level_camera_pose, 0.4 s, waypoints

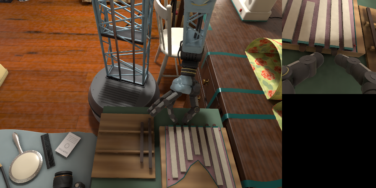R 174 662 354, -14 66 -74, -98 -19 1, 19, tips 0 -22 175, 30 124 157, 0 20 178, -30 124 157. Camera 706, 1 81 58, 100 -2 0
R544666338486566426402481501019t500500500i500500500m500500500r500500500

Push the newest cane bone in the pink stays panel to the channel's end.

R541662341487566426402482502020t500498501
